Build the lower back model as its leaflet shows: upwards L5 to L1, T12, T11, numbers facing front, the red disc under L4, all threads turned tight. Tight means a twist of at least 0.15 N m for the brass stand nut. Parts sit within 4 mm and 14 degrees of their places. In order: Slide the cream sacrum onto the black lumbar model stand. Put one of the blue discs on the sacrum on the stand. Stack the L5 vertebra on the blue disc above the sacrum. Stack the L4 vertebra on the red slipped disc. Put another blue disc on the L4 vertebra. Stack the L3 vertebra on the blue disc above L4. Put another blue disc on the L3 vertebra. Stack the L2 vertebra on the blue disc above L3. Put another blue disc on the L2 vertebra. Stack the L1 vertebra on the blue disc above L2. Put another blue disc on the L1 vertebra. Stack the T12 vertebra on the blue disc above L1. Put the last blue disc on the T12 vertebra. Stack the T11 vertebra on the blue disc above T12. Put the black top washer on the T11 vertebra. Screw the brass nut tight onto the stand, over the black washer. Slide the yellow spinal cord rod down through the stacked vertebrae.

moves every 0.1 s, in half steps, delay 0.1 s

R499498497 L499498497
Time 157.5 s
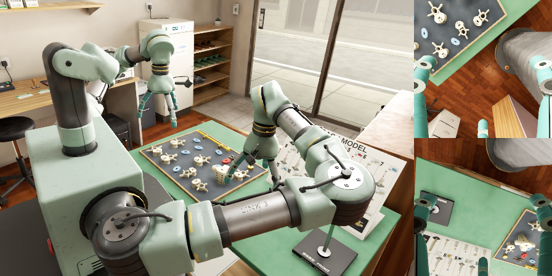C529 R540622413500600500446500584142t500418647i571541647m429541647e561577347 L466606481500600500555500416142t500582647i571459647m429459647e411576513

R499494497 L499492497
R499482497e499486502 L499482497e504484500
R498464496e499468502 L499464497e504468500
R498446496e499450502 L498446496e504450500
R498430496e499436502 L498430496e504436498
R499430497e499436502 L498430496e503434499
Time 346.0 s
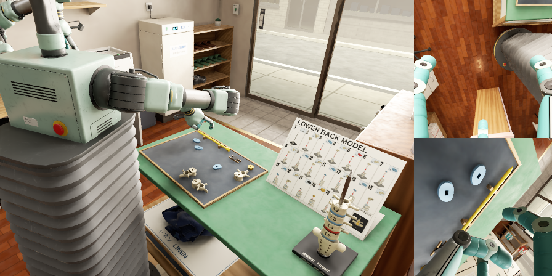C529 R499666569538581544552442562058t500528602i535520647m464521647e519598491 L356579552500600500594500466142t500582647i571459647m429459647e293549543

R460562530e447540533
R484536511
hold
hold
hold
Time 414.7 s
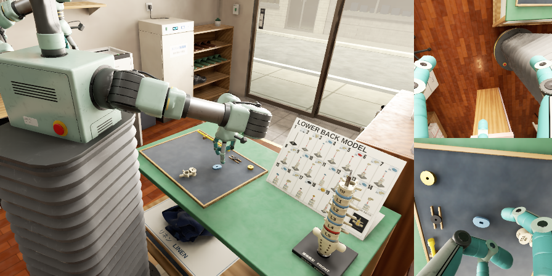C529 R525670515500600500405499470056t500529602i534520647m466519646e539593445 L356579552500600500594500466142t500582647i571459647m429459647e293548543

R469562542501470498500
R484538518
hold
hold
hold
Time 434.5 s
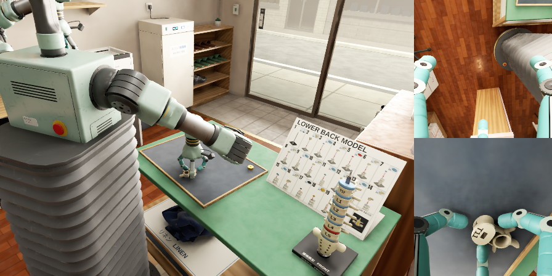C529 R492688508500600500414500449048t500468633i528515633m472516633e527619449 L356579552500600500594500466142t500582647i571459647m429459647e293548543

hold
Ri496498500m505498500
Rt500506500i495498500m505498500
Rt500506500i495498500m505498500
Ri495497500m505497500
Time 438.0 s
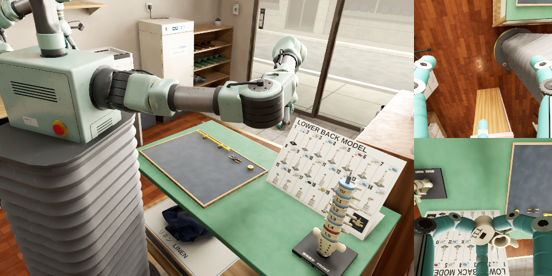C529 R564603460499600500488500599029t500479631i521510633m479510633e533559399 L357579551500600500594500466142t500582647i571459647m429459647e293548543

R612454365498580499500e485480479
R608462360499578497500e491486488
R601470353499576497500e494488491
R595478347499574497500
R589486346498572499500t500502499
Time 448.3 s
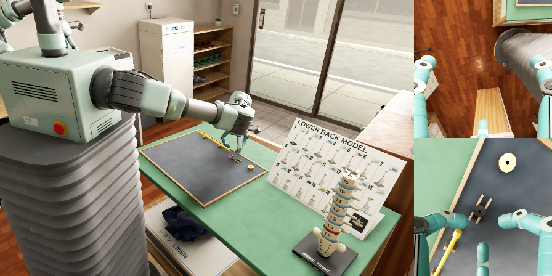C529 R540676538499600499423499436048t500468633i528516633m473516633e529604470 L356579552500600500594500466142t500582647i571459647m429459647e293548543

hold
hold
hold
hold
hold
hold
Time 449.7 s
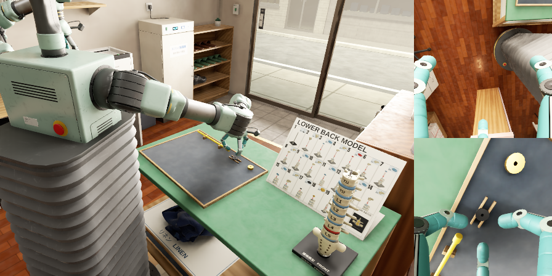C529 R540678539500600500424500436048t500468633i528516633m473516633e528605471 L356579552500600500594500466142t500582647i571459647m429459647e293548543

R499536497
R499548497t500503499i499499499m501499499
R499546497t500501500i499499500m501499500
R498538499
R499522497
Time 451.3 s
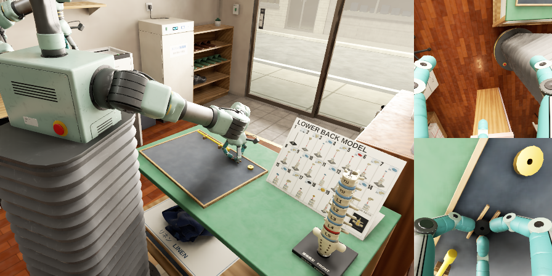C529 R540688539500600499424500435022t500479633i516509633m484509633e525610473 L356579552500600500594500466142t500582647i571459647m429459647e293548543

Rt500504500i495497500m505498500
Rt500500499i498499498m502499498
Rt500503497i494497495m506497495
Rt500505495i491495492m509495492
Rt500507496i490495493m510495493
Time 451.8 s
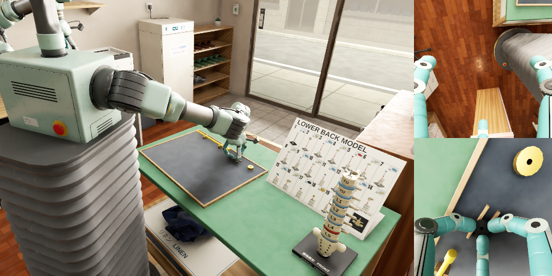C529 R541688539500600499424500435019t500480633i514508633m485508633e525610473 L356579552500600500594500466142t500582647i571459647m429459647e293549543

R499494497
R499484497
R499466497500502500500
R502440489500506500500
R503414476500512500500
R510396445500530500500
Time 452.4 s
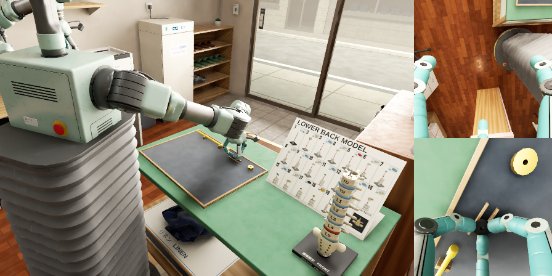C529 R541684539500600499424499436019t500480633i514508633m485508633e526608472 L356579552500600500594500466142t500582647i571459647m429459647e293549543

R515386415500546500500
R521380386500562500500
R523378368500572500500
R522378358499580502500
R521376356499584502500
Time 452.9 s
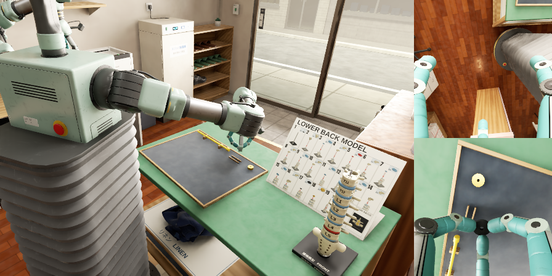C529 R544664524501600500408501460019t500480633i514508633m485508633e537596454 L356579552500600500594500466142t500582647i571459647m429459647e293549543

R520374357499588502500
R519374359499590502500
R521372360499594502500
R523372361499598502500
R531372364501602503500
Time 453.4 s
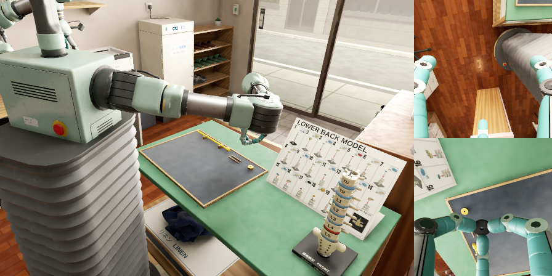C529 R548641497501600500401501516019t500480633i514508633m485508633e541578427 L356579551500600500594500466142t500582647i571459647m429459647e293549543

R538374363499606502500
R548380365499608502500
R559386367499608502500
R571396367500610500500
R580404368500608500500e467460432
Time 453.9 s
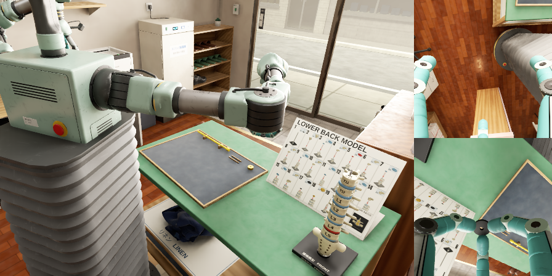C529 R556618472500600500434500575019t500480633i514508633m485508633e536565404 L356579551500600500594500466142t500582647i571459647m429459647e293549543

R591416366500608500500e472466447
R598426365500606500500e476472459
R604438362500604500500
R608448357500600500500
R606460352498596499500
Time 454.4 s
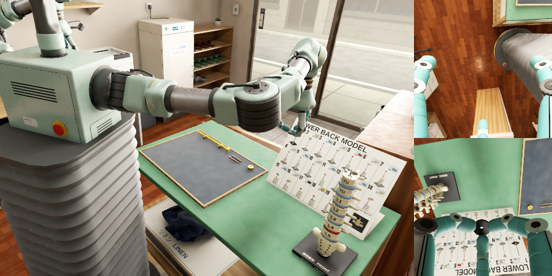C529 R573602447500600501499499600019t500480633i514508633m485508633e530558393 L357579551500600500594500466142t500582647i571459647m429459647e293548543

R604470348498592499500
R599480348498588499500e511496521
R594488353498582499500e522508540
R575504379498568499500e524518545
R554520409498550499500
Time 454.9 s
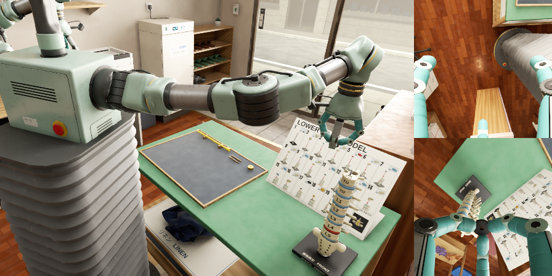C529 R594596419500600501557499582019t500480633i514508633m485508633e530555394 L357579551500600500594500466142t500582647i571459647m429459647e293549543

R529530445498530499500
R512528472
R502518489
R498508496498502499500
hold
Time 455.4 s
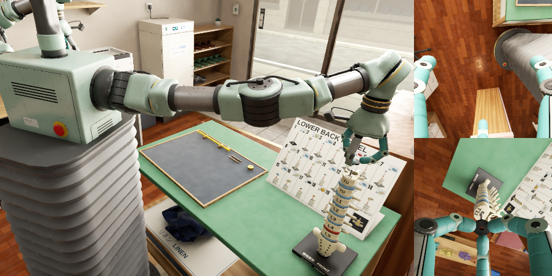C529 R601601407500600501574500568019t500480633i514508633m485508633e533558398 L357579552500600500594500466142t500582647i571459647m429459647e293549543

hold
hold
hold
hold
hold
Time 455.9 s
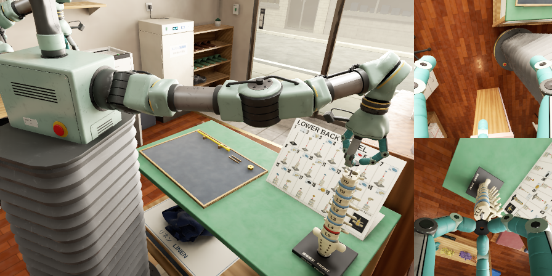C529 R601601407500600500574500567019t500480633i514508633m485508633e533558398 L357579551500600500594500466142t500582647i571459647m429459647e293549543

hold
R494496499
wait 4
R496500500
R497504498
R497508498
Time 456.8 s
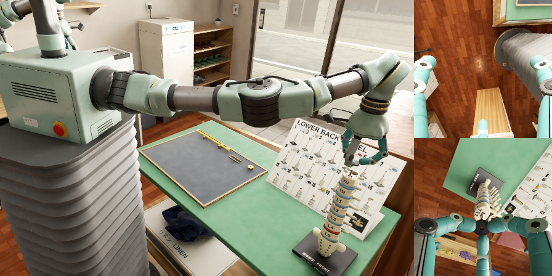C529 R601601407500600500574500567019t500480633i514508633m485508633e533558398 L357579551500600500594500466142t500582647i571459647m429459647e293549543

R498510499501500503500
R498512499
R497512501
R497514498499500502500
R497512498499500502500
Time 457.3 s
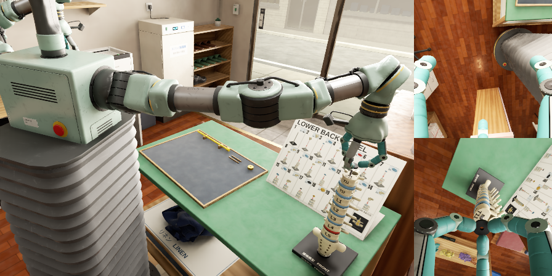C529 R601604407498600500574501567019t500480633i514508633m485508633e533559399 L357579551500600500594500466142t500582647i571459647m429459647e293549543

R497512498
R497512498
R496514500
R496512500
R497512498
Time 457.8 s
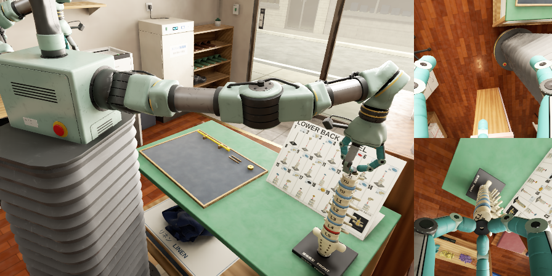C529 R601607407498600500574502567019t500480633i514508633m485508633e533559399 L357579551500600500594500466142t500582647i571459647m429459647e293549543

R497512498
R497512498
R497512498
R497512498
R497510498
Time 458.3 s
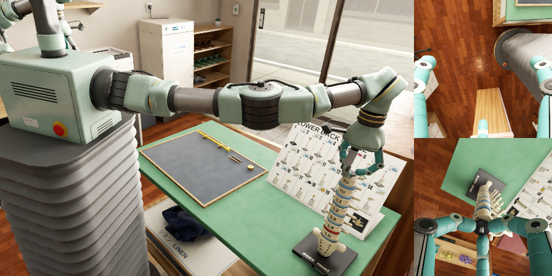C529 R601610407498600500574502567019t500480633i514508633m485508633e533560398 L357579551500600500594500466142t500582647i571459647m429459647e293549543

Ri489495492
R496502500
hold
hold
hold
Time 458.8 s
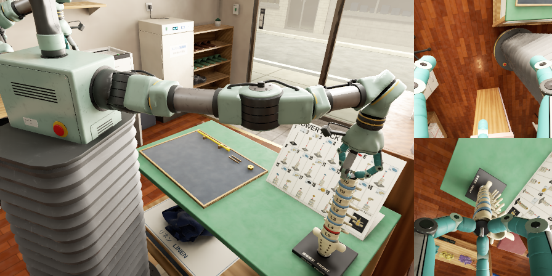C529 R601612407498600500574502567019t500480633i514508633m485508633e533560397 L357579551500600500594500466142t500582647i571459647m429459647e293549543

Rt500506497i491496494m508495495
Rt500502499i496498498m504498498
Rt500499500i501500500m499500500
Rt500498500i502501500m498501500
Rt500496500i503502500m497502500
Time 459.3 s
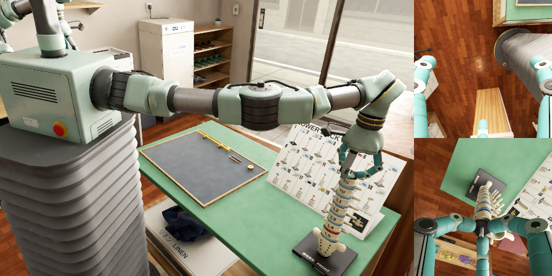C529 R601612407498600500574502567020t500480633i514508633m485508633e533560397 L357579551500600500594500466142t500582647i571459647m429459647e293549543

Rt500493500i507504500m493504500
Ri508505500m493505500
hold
hold
hold
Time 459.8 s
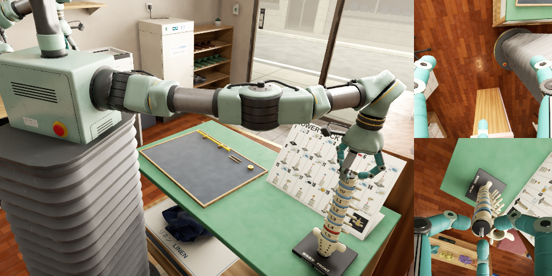C529 R601612407498600500574502567037t500473633i523513633m477513633e533560397 L357579551500600500594500466142t500582647i571459647m429459647e293549543

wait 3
R497484498
R497468498
R491442506501496498500
R481424519499490497500
R460426548500474496500
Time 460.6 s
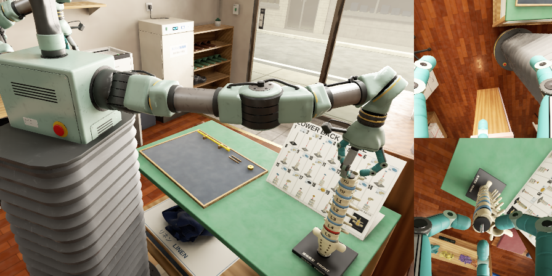C529 R601608407498600500574502568038t500472633i524513633m477513633e533559398 L357579551500600500594500466142t500582647i571459647m429459647e293549543

R435446578499456497500
R410472607501438498500e473484453
R391496626502428501500e478496460
R381514635502418501500e486506473
R377530638502412501500e496512488
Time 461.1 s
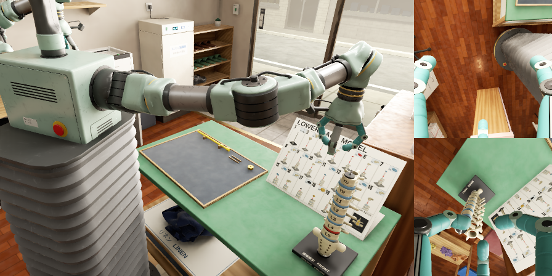C529 R590599422500600499552501585038t500472633i524514633m477514633e529555391 L356579551500600500594500466142t500582647i571459647m429459647e293548543

R375544637501406503500e503522499
R379558634501402503500e514530516
R387572632501398503500e525542532
R399586633502396501500
R416598631502394501500
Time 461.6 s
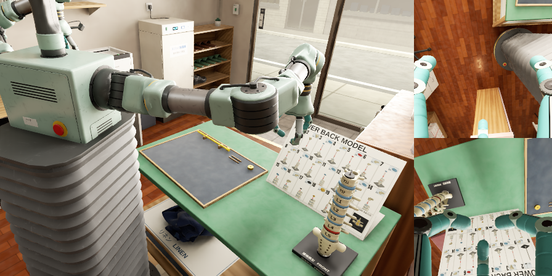C529 R568608448500600499494501600038t500472633i524514633m477514633e529559390 L357579552500600500594500466142t500582647i571459647m429459647e293549543

R433610630502394501500
R450620629502396501500
R466624630502398501500
R480628631502404501500
R491628631502408501500
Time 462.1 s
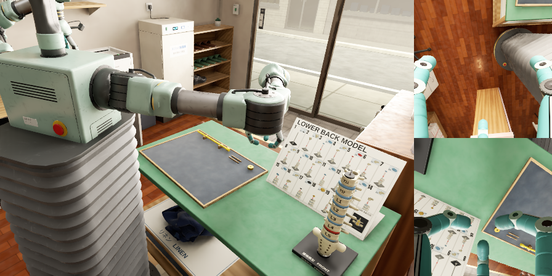C529 R555629473500600499432501573038t500472633i524514633m477514633e537567406 L357579552500600500594500466142t500582647i571459647m429459647e293548543

R499630634502412501500
R504628634503416499500
R505628635503418499500
R504626637503422499500
R505622628501430498500
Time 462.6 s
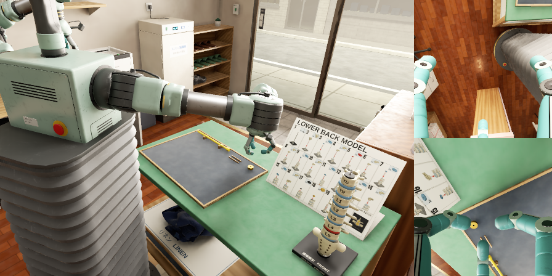C529 R555654499499600499403499523038t500472633i524514633m477514633e542580432 L357579552500600500594500466142t500582647i571459647m429459647e293548543

R505616614501438498500e468580638
R502598584501454498500e467564609
R502576550
R501546524502486497500
R500524507
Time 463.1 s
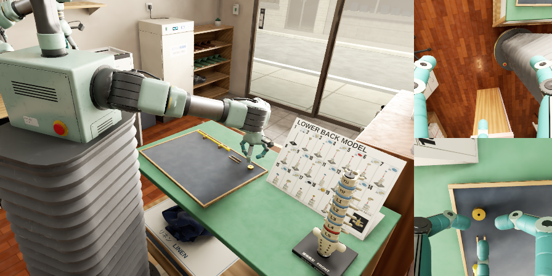C529 R556676520499600499401499484038t500472633i524514633m477514633e537594455 L356579552500600500594500466142t500582647i571459647m429459647e293548543

R500508500
hold
hold
hold
hold
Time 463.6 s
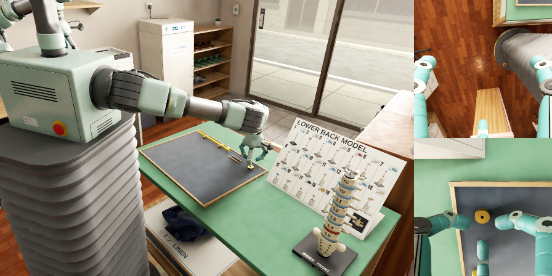C529 R556679521500600500402500482038t500472633i524514633m477514633e536596457 L356579551500600500594500466142t500582647i571459647m429459647e293548543

hold
R499496497
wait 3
R500506500
R500518500
R498536499
R499548497
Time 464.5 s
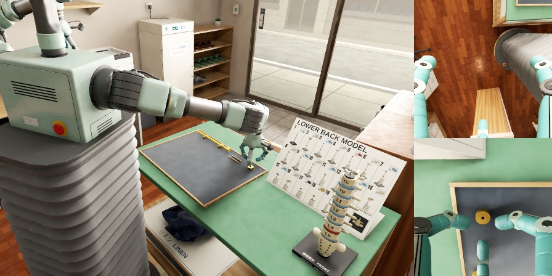C529 R557680521500600500402500482038t500472633i524514633m477514633e536597457 L356579552500600500594500466142t500582647i571459647m429459647e293548543

R499548497
R499538497
R498522499
hold
hold
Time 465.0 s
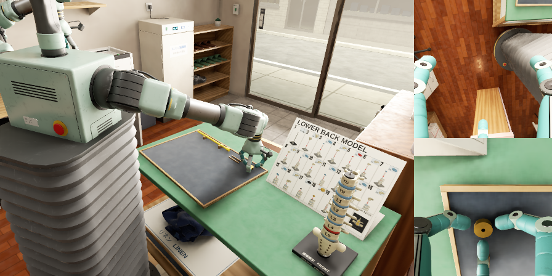C529 R557688521500600500402500482038t500472633i524514633m477514633e534601460 L356579552500600500594500466142t500582647i571459647m429459647e293548543

hold
hold
Rt500507500i495497500m505497500
hold
Ri495497500
Rt500503499i495497499m505497499
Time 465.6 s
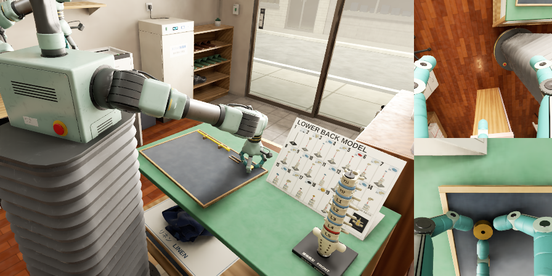C529 R557689521500600500402500482030t500478633i521512633m480512633e534601460 L356579552500600500594500466142t500582647i571459647m429459647e293548543

Rt500503500i495497500m505497500
Ri495497500m505497500
Rt500500499i497499498m502499498
R499498497t500503496i493496494m507496494
Rt500507495i488494491m511494491
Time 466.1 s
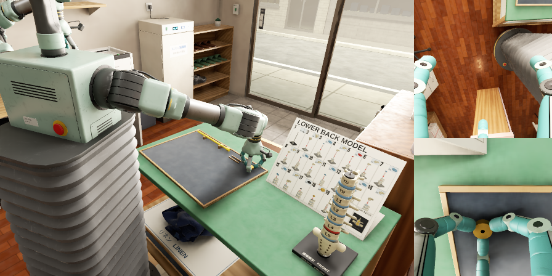C529 R557689521500600500402500482023t500480633i516509633m483509633e534601460 L356579552500600500594500466142t500582647i571459647m429459647e293548543

Rt500508495i488493491m512493491
R498490499i489494492m511494493
R498476499
R497452493
R498426485
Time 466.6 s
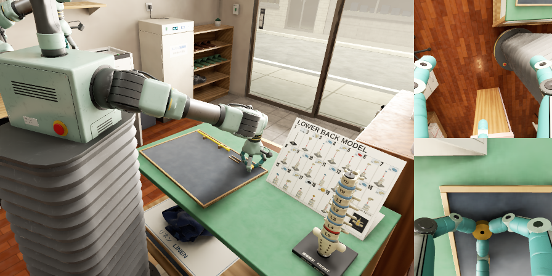C529 R557688521500600500402500482021t500481631i516509632m484509631e534601460 L356579552500600500594500466142t500582647i571459647m429459647e293548543

R496402465
R495384436
R493374406
R490370383
R489368370
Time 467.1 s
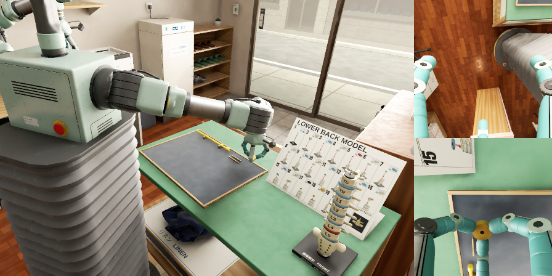C529 R556669511501600500402501482021t500481631i516509632m484509631e539591448 L356579552500600500594500466142t500582647i571459647m429459647e293548543

R488366368
R488364368
R489362370499498502500
R493362371
R498360371
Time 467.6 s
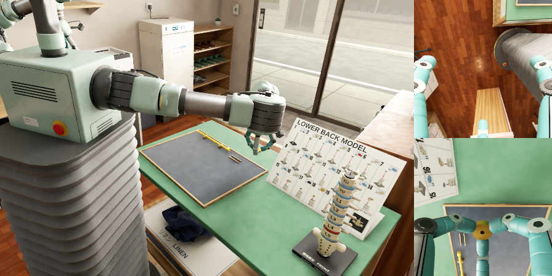C529 R555644487501600500402501482021t500481631i516509632m484509631e541575421 L356579551500600500594500466142t500582647i571459647m429459647e293548543

R508362373
R520362373499498502500e460458397
R533368375
R550374374
R568384372499498502500
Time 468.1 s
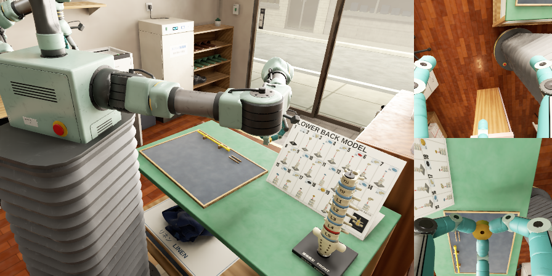C529 R558618463501600500402501481021t500481631i516509632m484509631e534564398 L356579551500600500594500466142t500582647i571459647m429459647e293549543

R582396372
R595412370i489493492
R606426368e491492488
R611440364500498500500e504500505
R613454360e511502516
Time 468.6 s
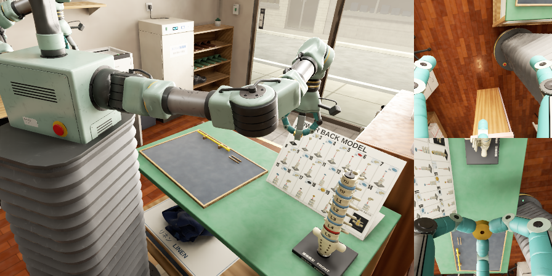C529 R575600439500600500402500480021t500480631i516509632m484509631e528559389 L356579551500600500594500466142t500582647i571459647m429459647e293549543

R610468361e517502529
R606480363e525504546
R592494376e531504557
R571512401
R545524431
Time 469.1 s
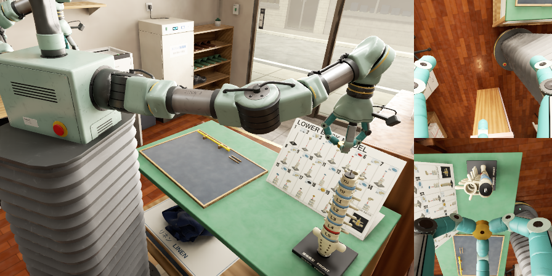C529 R596595413499600501402500479021t500480631i516508632m484509631e531560395 L357579551500600500594500466142t500582647i571459647m429459647e293549543

R523530463
R509524482
hold
hold
hold
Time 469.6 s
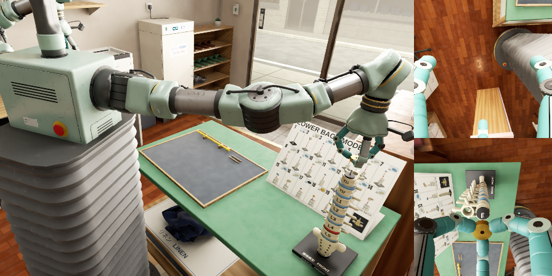C529 R600600407499600500402499479021t500480631i516508632m484509631e534562399 L357579551500600500594500466142t500582647i571459647m429459647e293549543

hold
hold
R497502501498500499500
R496506500
R496508500498500496500i489492492m510493494
R497510498
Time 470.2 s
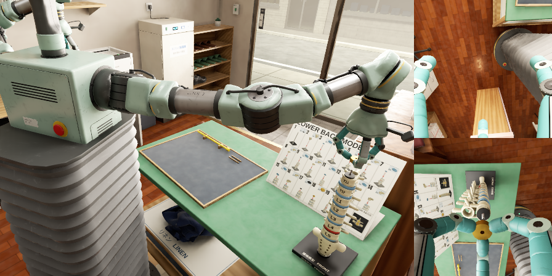C529 R601601407500600500402500479021t500480631i516508632m484509631e534562399 L357579551500600500594500466142t500582647i571459647m429459647e293549543

R497512498
R496514500499500497500
R496514500
R496512500
R495512497498500499500
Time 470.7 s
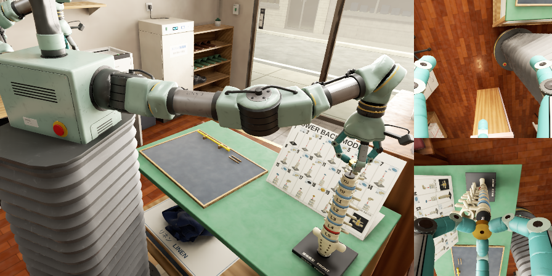C529 R601604407502600499402501479021t500480632i516508632m484508632e532562396 L357579551500600500594500466142t500582647i571459647m429459647e293549543

R496512500
R497512498
R497512498
R497512498
R497512498
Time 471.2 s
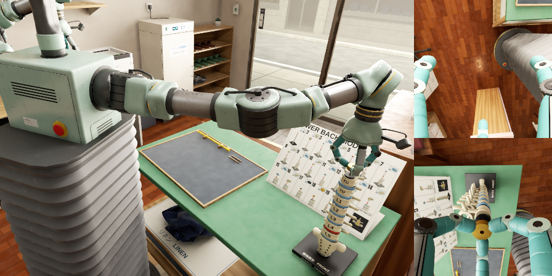C529 R600607407502600498402502479021t500480632i516508632m484508632e532562394 L357579551500600500594500466142t500582647i571459647m429459647e293549543

R496510500
R496508500
R497506501t500507496i491493493m509495495
R498502499t500505497i492494494m507496496
R498496499t500507496i491494493m508495495
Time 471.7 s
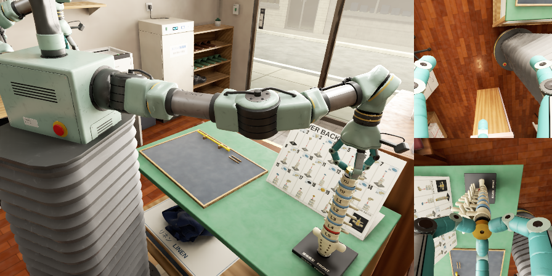C529 R600609407502600498402502479021t500480632i516508632m484508632e531563393 L357579551500600500594500466142t500582647i571459647m429459647e293549543

hold
Ri491494494
hold
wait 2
R497496501500542500500i490493493m509494494
R499496502500586500500t500508496i489493492m510494494
